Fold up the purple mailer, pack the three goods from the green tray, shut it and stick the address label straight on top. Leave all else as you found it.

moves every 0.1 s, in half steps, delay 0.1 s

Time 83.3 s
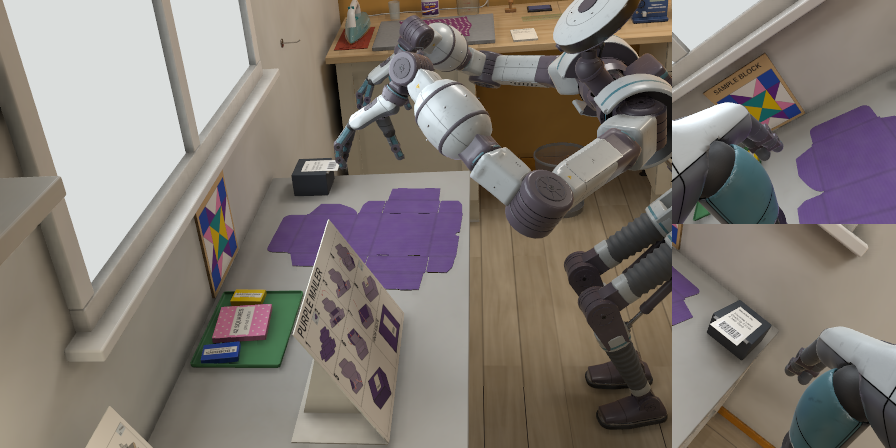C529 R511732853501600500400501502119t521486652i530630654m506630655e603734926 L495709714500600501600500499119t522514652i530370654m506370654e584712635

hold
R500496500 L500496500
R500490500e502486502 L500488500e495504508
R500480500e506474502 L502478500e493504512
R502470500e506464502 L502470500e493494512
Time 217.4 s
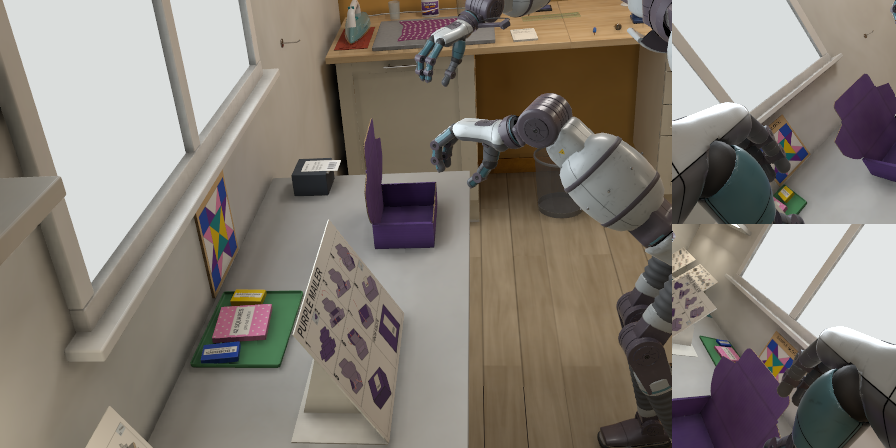C529 R541687780465591476425458449050t521523653i530593654m506593654e676645877 L540687630465591524574542447050t521477653i530407654m506407654e656718563

B560524573
B560524573
R503498497 B558523571
B553521565
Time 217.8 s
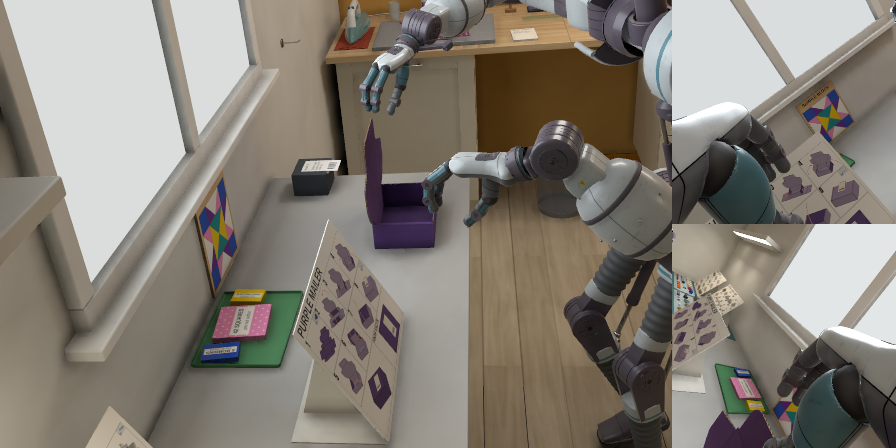C529 R507688741470591470436458435050t521523653i530593654m506593654e615645859 L534688593462591517582542462050t521477653i530407654m506407654e662718548

B546518557
B537514545
B526509532
B514505518
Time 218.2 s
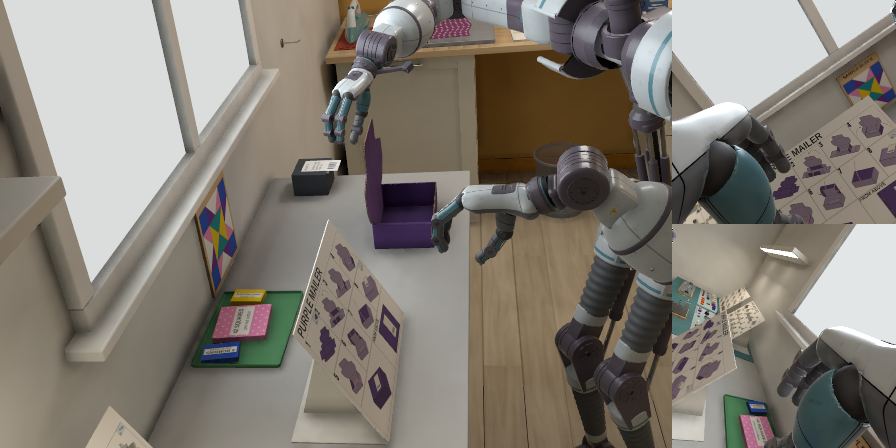C529 R481688697477591466449459425050t521523653i530593654m506593654e569645836 L535688556459591511588542478050t521477653i530407654m506407654e669718537

hold
hold
hold
hold
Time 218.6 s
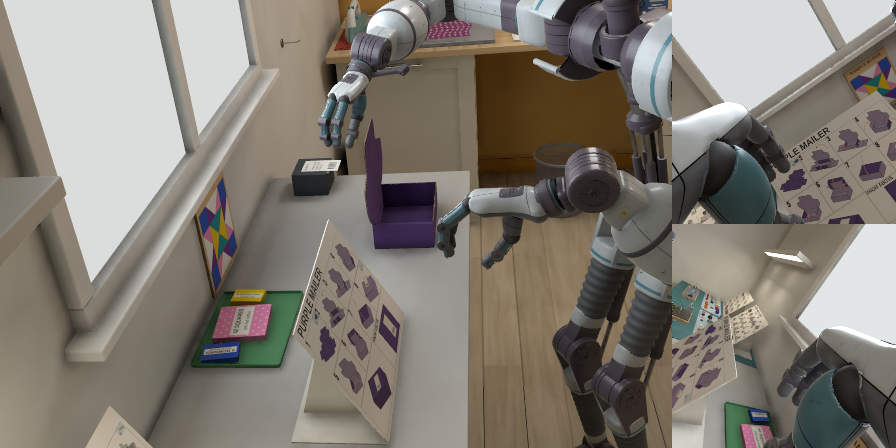C529 R480687693477591465451458424050t521523653i530593654m506593654e561645831 L537687554459591510588542480050t521477653i530407654m506407654e670718535

hold
hold
hold
hold
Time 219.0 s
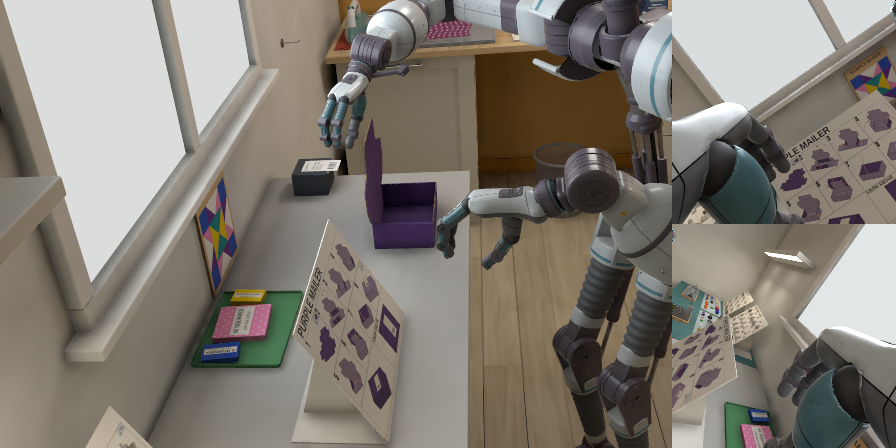C529 R480688693477591465451458424050t521523653i530593654m506593654e561645831 L536688554459591510588542480050t521477653i530407654m506407654e671718535

hold
hold
E498500
E481500
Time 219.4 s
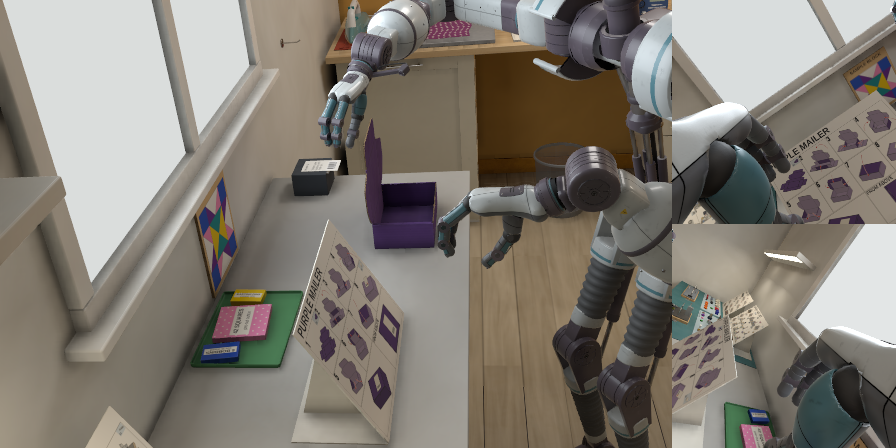C529 R480687693477591465451458424050t521523653i530593654m506593654e561645831 L536688554459591509588542480050t521477653i530407654m506407654e670718535

E452499
E421499
E401498
E402498
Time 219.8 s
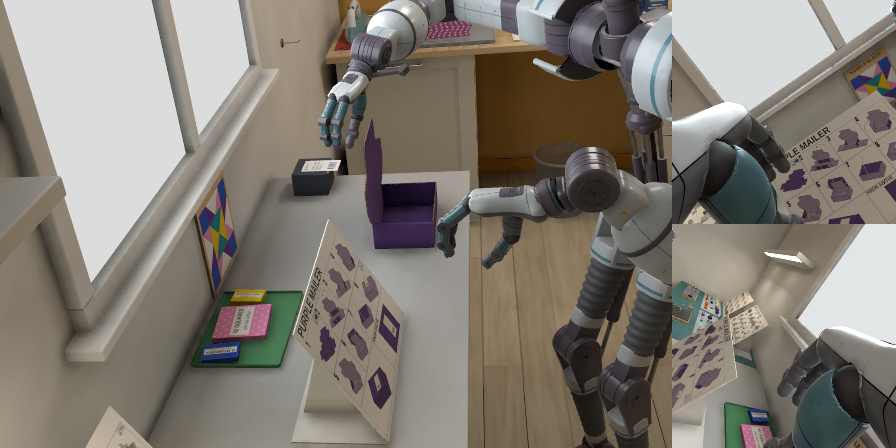C529 R480687693477591465451458424050t521523653i530593654m506593654e561645831 L536688554459591509588542480050t521477653i530407654m506407654e670718535

E423498
hold
hold
hold
